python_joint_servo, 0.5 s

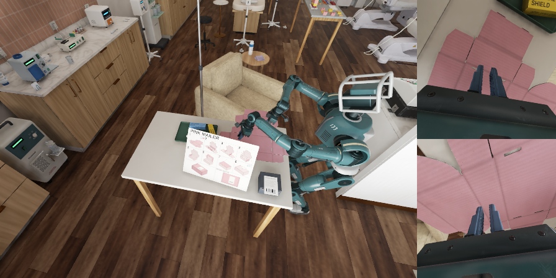R joints 104 27 -94 104 -95 86 83, 480 -67 932, 31 -2 -95, 10 99 2, 13. L joints 98 10 -92 51 -95 81 -125, 659 85 932, 31 0 -95, 23 -97 7, 15. Torso joints 287. Base. Camera 704 971 1929, 13 -63 -76, -98 -19 0
right.servo_j([1.812, 0.468, -1.641, 1.818, -1.664, 1.503, 1.456])
right.gripper.move(0.013)
left.servo_j([1.713, 0.179, -1.613, 0.891, -1.660, 1.410, -2.177])
left.gripper.move(0.015)
torso.move(0.287)
base.move(0.000, 0.000, 0.000)

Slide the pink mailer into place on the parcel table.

right.servo_j([1.795, 0.430, -1.648, 1.788, -1.681, 1.490, 1.465])
right.gripper.move(0.000)
left.servo_j([1.686, 0.059, -1.611, 0.657, -1.659, 1.377, -2.290])
left.gripper.move(0.000)
